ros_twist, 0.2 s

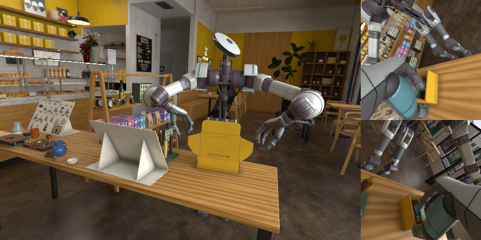R 698 -196 205, 15 30 -94, -75 66 9, 41, tips 22 27 153, 30 88 155, 6 88 154. L 743 255 198, 13 -35 -93, 86 50 -7, 40, tips 22 -28 153, 30 -88 155, 6 -89 154. Base. Camera 1881 58 530, -95 -22 -21, -23 97 4

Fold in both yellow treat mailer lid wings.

right_twist: {linear: {x: 0.078, y: -0.035, z: -0.012}, angular: {x: 0.07, y: -0.20, z: 0.68}}
right_gripper: {position: 0.041}
right_thumb: {thumb_x: 0.000, thumb_y: 0.000, thumb_z: 0.000}
right_index: {index_x: 0.000, index_y: 0.000, index_z: 0.000}
right_middle: {middle_x: 0.000, middle_y: 0.000, middle_z: 0.000}
left_twist: {linear: {x: 0.006, y: -0.031, z: -0.011}, angular: {x: 0.05, y: -0.26, z: -0.66}}
left_gripper: {position: 0.041}
left_thumb: {thumb_x: 0.000, thumb_y: 0.000, thumb_z: 0.000}
left_index: {index_x: 0.000, index_y: 0.000, index_z: 0.000}
left_middle: {middle_x: 0.000, middle_y: 0.000, middle_z: 0.000}
cmd_vel: {linear: {x: 0.000, y: 0.000}, angular: {z: 0.00}}
